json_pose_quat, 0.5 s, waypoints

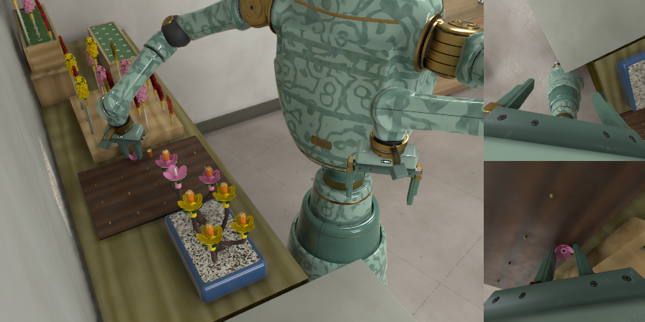R 323 -573 32, -16 -7 -98, 43 -90 -1, 33. L 294 222 261, 0 0 -100, 41 -91 0, 110. Base. Camera 1011 473 949, -59 -51 -63, -62 79 -6
{"right": {"position": [0.323, -0.573, 0.032], "rotation": [0.016, 0.971, 0.222, -0.086], "gripper": 0.033}, "left": {"position": [0.294, 0.222, 0.261], "rotation": [0.002, -0.978, -0.210, 0.001], "gripper": 0.110}, "base": [0.000, 0.000, 0.000]}

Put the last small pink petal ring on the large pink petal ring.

{"right": {"position": [0.333, -0.552, 0.099], "rotation": [0.016, 0.972, 0.217, -0.084], "gripper": 0.031}}
